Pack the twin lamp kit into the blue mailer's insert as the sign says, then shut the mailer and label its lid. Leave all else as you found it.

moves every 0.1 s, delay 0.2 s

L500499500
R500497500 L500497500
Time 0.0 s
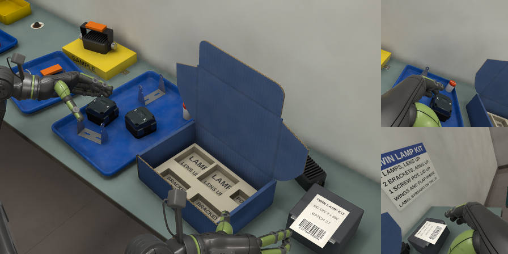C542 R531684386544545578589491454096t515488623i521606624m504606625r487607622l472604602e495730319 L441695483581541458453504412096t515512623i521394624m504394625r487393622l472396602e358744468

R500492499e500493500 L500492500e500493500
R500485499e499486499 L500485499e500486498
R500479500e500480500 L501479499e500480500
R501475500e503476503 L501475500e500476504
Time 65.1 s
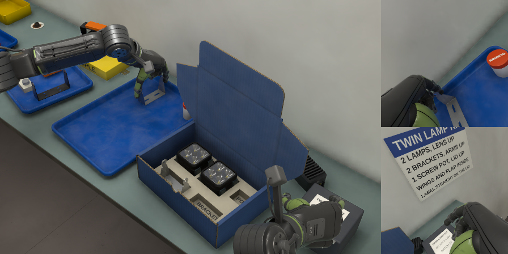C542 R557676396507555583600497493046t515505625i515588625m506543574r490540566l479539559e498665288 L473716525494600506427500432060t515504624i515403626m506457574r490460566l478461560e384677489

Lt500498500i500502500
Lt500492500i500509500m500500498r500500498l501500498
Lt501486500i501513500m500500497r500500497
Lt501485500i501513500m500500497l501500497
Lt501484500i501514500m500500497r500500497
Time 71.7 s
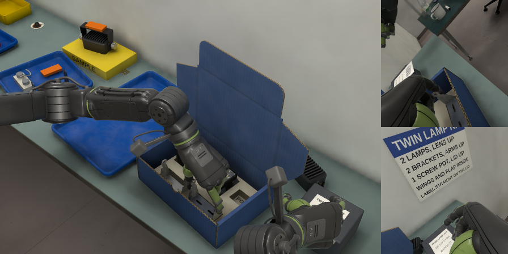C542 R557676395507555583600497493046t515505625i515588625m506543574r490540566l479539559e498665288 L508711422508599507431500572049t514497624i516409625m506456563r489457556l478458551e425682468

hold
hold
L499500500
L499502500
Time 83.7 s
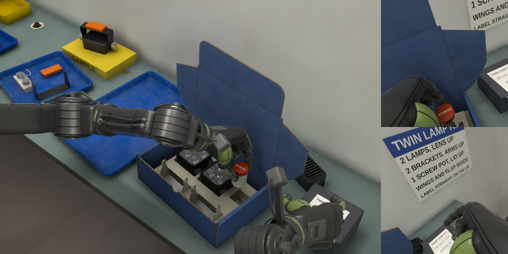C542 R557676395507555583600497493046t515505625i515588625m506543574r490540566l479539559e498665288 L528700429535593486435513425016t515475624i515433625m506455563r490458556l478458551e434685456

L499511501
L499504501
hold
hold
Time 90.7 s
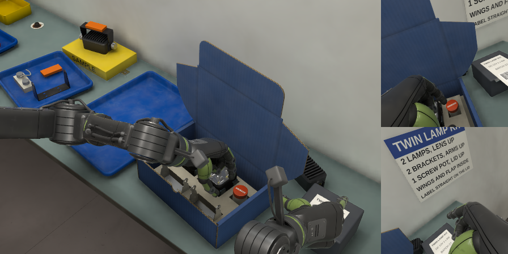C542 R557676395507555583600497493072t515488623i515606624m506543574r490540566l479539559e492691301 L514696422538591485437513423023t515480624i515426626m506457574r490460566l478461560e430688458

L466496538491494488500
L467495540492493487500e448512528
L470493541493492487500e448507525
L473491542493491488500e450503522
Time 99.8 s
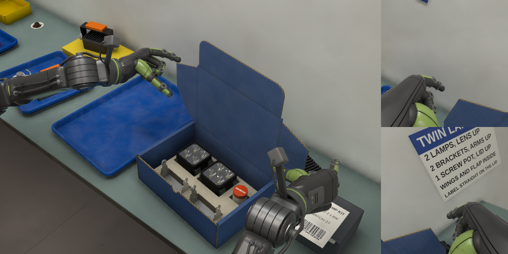C542 R559677417499545589600493504072t515488623i515606624m506543574r490540566l479539559e493692317 L489680490589545492487506401072t510511623i522393623m506457574r490460566l478461560e376692481

hold
Li500497499
hold
Ri507507498 Li500498499
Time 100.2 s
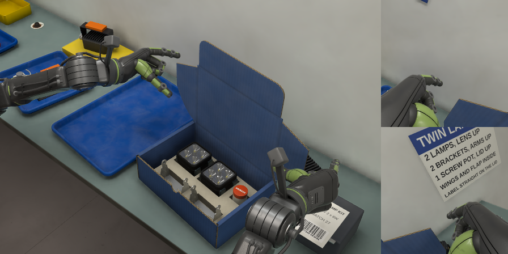C542 R559677417499545589600493504072t515488623i515606624m506543574r490540566l479539559e493692317 L489680490589545492487506401077t510512623i523383619m506457574r490460566l478461560e376692481

Li500497498
Ri506506497
Ri502506497 Li500499500
Li500501501
Li500500501
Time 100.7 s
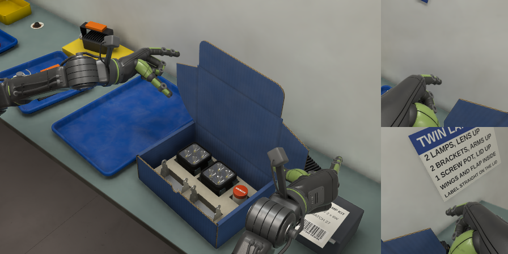C542 R559677417499545589600493504074t515488623i522610622m506543574r490540566l479539559e493692317 L489680490589545492487506401078t510512623i523380617m506457574r490460566l478461560e376692481

Ri500505497
Ri500505497
hold
Ri501505497
Ri501505497
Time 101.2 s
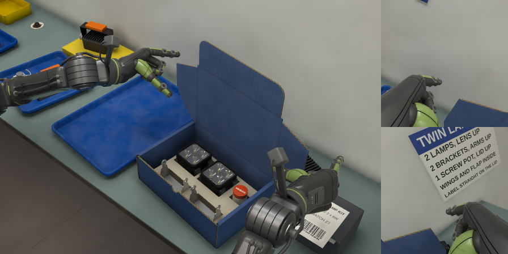C542 R559677417499545589600493504076t515488623i523614621m506543574r490540566l479539559e493692317 L489680490589545492487506401078t510512623i523382619m506457574r490460566l478461560e376692481

hold
Ri500505497
R501498501i500505497 L502498501
R504498505 L506497503
R506498511i501505497 L511497505
R507498515 L516497505
R504497517i500505497 L518497502
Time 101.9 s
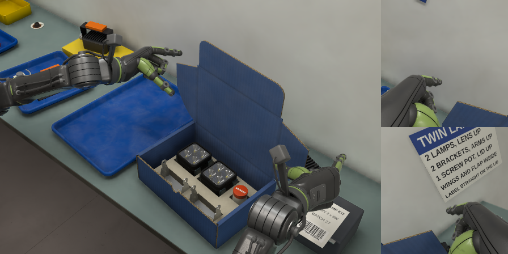C542 R560677419499545589600493505076t515488623i522615620m506543574r490540566l479539559e493691318 L491679491589545492487506401078t510512623i523382619m506457574r490460566l478461560e377692481

R498498516i500505497 L516498497
R492498510i500505497 L509498490
R485499500i500505497 L500499485
R480500492 L492499480
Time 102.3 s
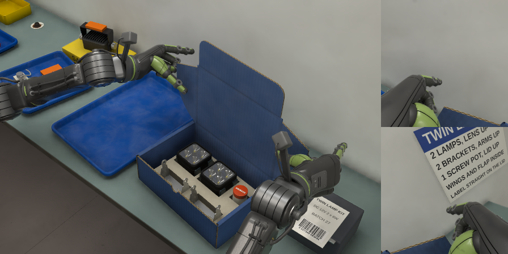C542 R560677427499545589600493505077t515488623i523616620m506543574r490540566l479539559e494689326 L499679491589545492487506401078t510512623i523382619m506457574r490460566l478461560e386694479

R475500490 L488500474e495504498
R470501492m500499501 L489501469
R468502494 L491502468
R470502497500499500500 L495501469500501500500
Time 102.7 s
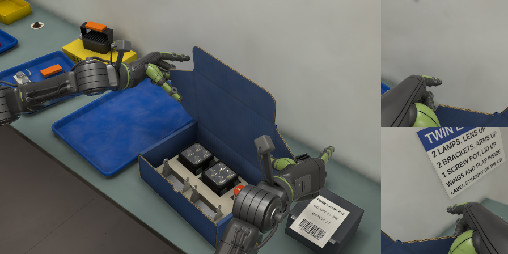C542 R551678423499545589600493504078t515488623i522617619m506545573r490540566l479539559e490695320 L494679482589545492488506401078t510512623i523382619m506455574r490460566l478461560e384695478

R473502500500498500500 L499501471501503499500
R478500502501494498500e497503492 L502500477502506499500i500498499
R483498504502490496500e503496489 L503498483504510498500
R488496504502487496500e506492489 L504497488505513498500
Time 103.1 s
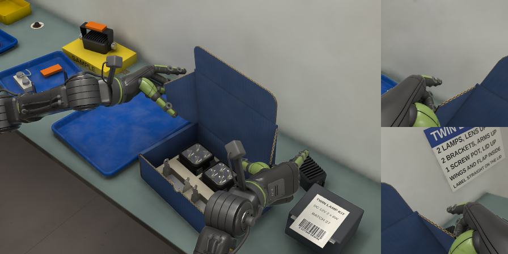C542 R539679423496545589599491509078t515488623i522617619m506544574r490540566l479539559e487699317 L493680471589544488483508402078t510512623i523381618m506456574r490460566l478461560e385699476

R491495505502485495500 L504496490505514498500
R492496505502485495500 L504496492504514498500
R493498504501486496500 L504498493504514499500
R493498504501487496500 L504499493505514499500e491485511
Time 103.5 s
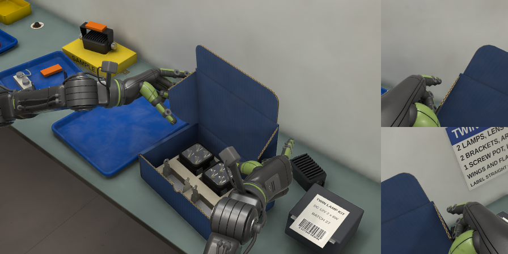C542 R535677425480543588594484529078t515488623i522617619m506544574r490540566l479539559e490695313 L495679466586543473464515408079t510512623i523380617m506456574r490460566l478461560e380695479

R492499503501487495500 L503500493505514499500
R492502500501488495500i501505497 L501501492504512499500
R489504499501489496500i503505497 L497504491504510499500
R485507497501492497500i504505497 L493507489503507499500
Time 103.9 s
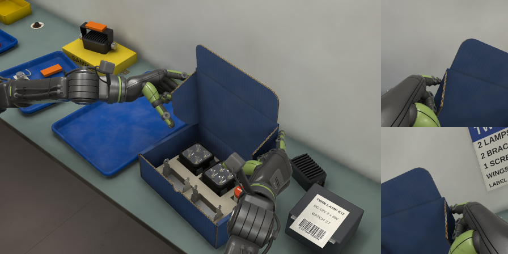C542 R532678426467544583586477546079t515488623i521620617m506544574r490540566l479539559e493690311 L496680462580544459446522419079t510512623i522379617m506457574r490460566l478461560e376689483

R482511493501495497500i506505497 L490511486502505499500i502502501
R483513491500497498500i506502498 L489514486502503499500i503503502
R485515491500498499500i503498501 L489515486502502499500i503503502
R487516491500498499500 L490516486501502500500i502502501
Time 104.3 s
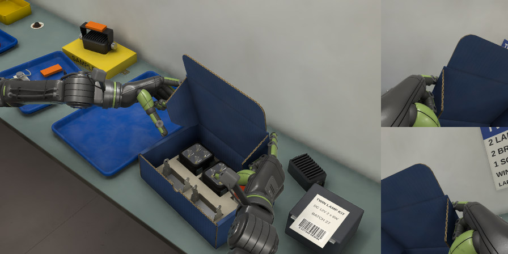C542 R527682423462544581581473552083t515488623i526627613m506543574r490540566l479539559e491693307 L492684458578544455441527424080t510512623i524377616m506457574r490460566l478461560e370690482

R488517491499497500500i499499501 L491517488i500503501
R489516493 L492517489500502501500i497502501
R490516494500498500500i500502498 L494518490i495500500
R493514494i503500499 L495517491500502501500i493498498
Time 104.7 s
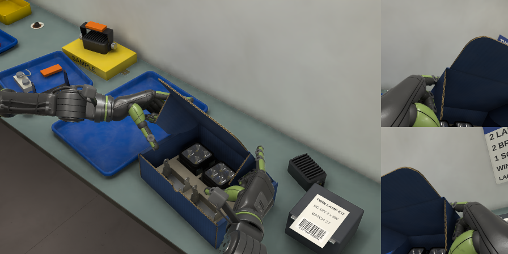C542 R522689419461545580580473554081t515488623i527624615m506543574r490540566l479539559e488696302 L488690454577544454440528425079t510512623i525378616m506457574r490460566l478461560e365693479

R495511496499499500500 L496513493i493498498
R496507498499499500500 L497508496
R497503499 L499505497i499500500
Ri501503498 Li501501500
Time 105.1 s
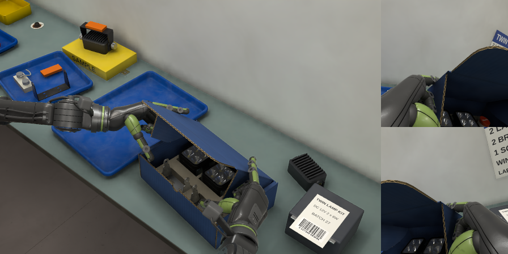C542 R520694417460545580579472555079t515488623i529621617m506543574r490540566l479539559e485698300 L486695452576545453438528427081t510512623i519376614m506457574r490460566l478461560e363695477

Ri502502498
hold
Ri503500500 Li499501500
R498499499 L499500498499501501500i499500500
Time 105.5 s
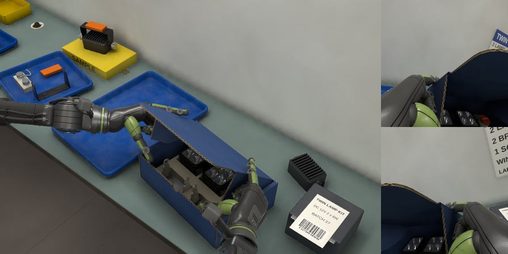C542 R520694417460545580579472555079t515488623i531620617m506543574r490540566l479539559e485699300 L486696452576545453438528426081t510512623i521376615m506457573r490460566l478461560e363696477

R497498497500499501500i503500499 L497495502499503502500
R497496495501498503500 L494488507500506503500i500499500
R497494492501497505500i501500500 L490479514500509504500
R497493490501496506500i501500500 L486473518500511505500t501500500i499504502
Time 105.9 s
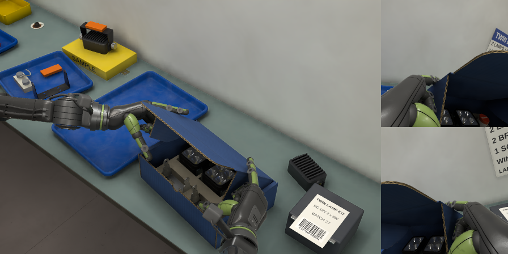C542 R520694416458544579578474556079t515488623i534620616m506543574r490540566l479539559e485698299 L485694453573546449434526430081t510512623i520376615m506456574r490460566l478461560e362689481

R497493491501496508500i501498501 L485472517499509507500t503500500i497511506
R497494493500497510500i502498501 L485473514498505509500t504501500i496513507
R498494495499497511500 L486472509497503510500i497512505
R498494496499496511500i502501499 L487470502496502511500t502500500i498508503
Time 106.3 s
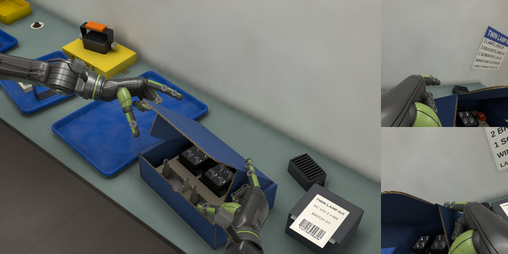C542 R519691413448537577578483560079t515488623i535619617m506543574r490540566l479539559e485698298 L479683460561552440423518438076t512512623i517385620m506457574r490460566l478461560e357663490

R499494497500497510500i502500500e504495501 L491466489496501512500
R500495498500498509500i502499500 L495461476497499513500i499502501e519495505
R501496498500498509500i503499500 L498458469497498513500
R501495498501498509500 L499458468497498513500
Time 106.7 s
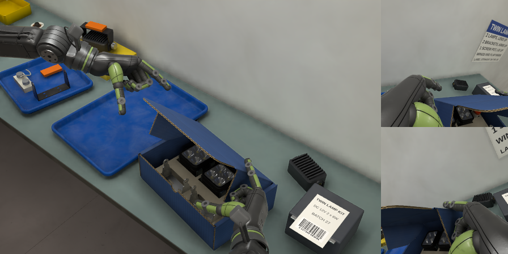C542 R518689412440529574577496564079t515488623i538620617m506543574r490540566l479539559e487696299 L474669457550559437422500438073t514512623i515393623m506457574r490460566l478461560e359656492

R500495498501499509500i502499500 L501461467498498513500
R500496498500499508500 L504465466498498512500
R500496498500500507500i502499500 L513478465499498509500
R500496499500500507500 L522492463500498506500
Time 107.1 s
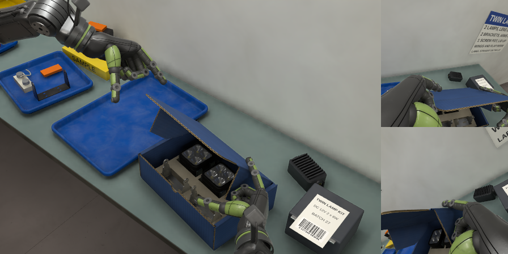C542 R518687411435520573575506566079t515488623i541619616m506543574r490540566l479539559e488696300 L475653443540566436425483436072t515512623i515394623m506457574r490460566l478461560e381655494

R499497499499500507500i502499500 L529499461500499504500e555491488
R499496499499501506500 L531502461499499502500
R499496499500501506500i502499500 L531503461499499502500
R499496500500500506500 L530504460500499502500
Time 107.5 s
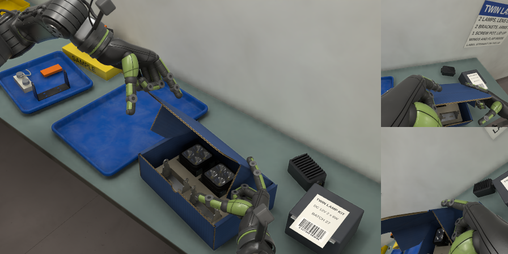C542 R518685411433514573575514565078t515488623i543618616m506543574r490540566l479539559e488695300 L487651427537568436428477435072t515512623i515394623m506457574r490460566l478461560e405651489

R499497500499500506500 L528504462500499502500
R499497500499501506500i501499500 L525505464500499502500
R499496501499502506500i502499500 L513508472
R499496503498503507500 L500511479
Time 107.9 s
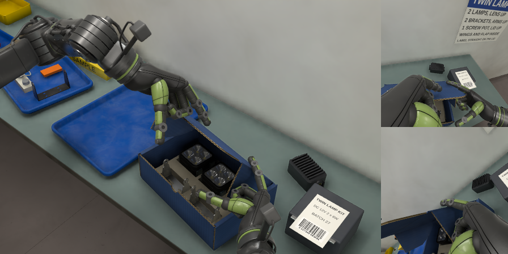C542 R518684411433508574573522564078t515488623i545617616m506543574r490540566l479539559e488694299 L500654410534569436430474434072t515512623i515394623m506457574r490460566l478461560e425649478

R501497505496503506500 L491513485
R503497506496504506500 L487515488
R508499507497505505500 L488514491i500502501
R512500508497506504500 L490512492e498505502
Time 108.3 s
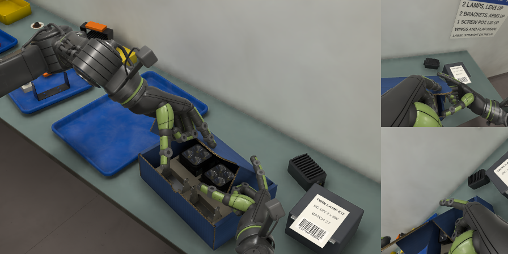C542 R519683413436505577574532559078t515488623i547617616m506543574r490540566l479539559e490692299 L498660402535569437430474434072t515512623i515393623m506457574r490460566l478461560e428652475

R512500507498505503500 L492510494i500503501
R508500505498504502500 L494507496
R503499503 Li500503501
L498500499t501500500
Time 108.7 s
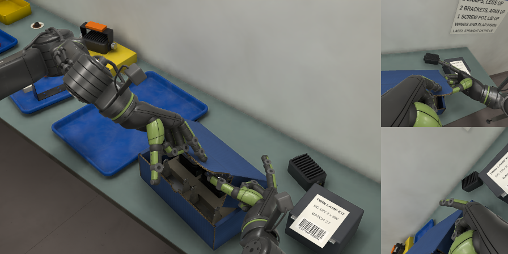C542 R525683416442504581576538553078t515488623i547617616m506543574r490540566l479539559e492691302 L495664400535569436430474434072t515512623i515394623m506457574r490460566l478461560e428654476

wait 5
R499498501
Li500503501
R498499500
hold
